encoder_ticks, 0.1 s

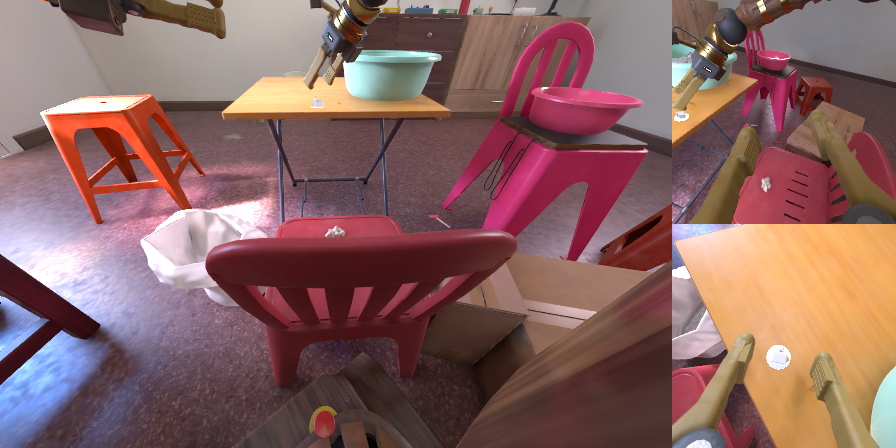R joints 113 19 -9 52 47 -34 109, 707 -410 577, 62 18 -76, 28 -96 0, 60. L joints 109 -5 34 55 53 -68 86, 522 -143 686, -27 -94 -20, -91 18 39, 52. Torso joints 10. Camera 150 -50 663, 61 -46 -65, -59 -81 1
3334,2265,1947,2637,2583,1661,3289,60,3286,1993,2430,2674,2652,1275,3031,52,10

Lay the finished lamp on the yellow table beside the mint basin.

3398,2268,1931,2696,2572,1657,3285,60,3286,1993,2430,2674,2652,1276,3031,52,10
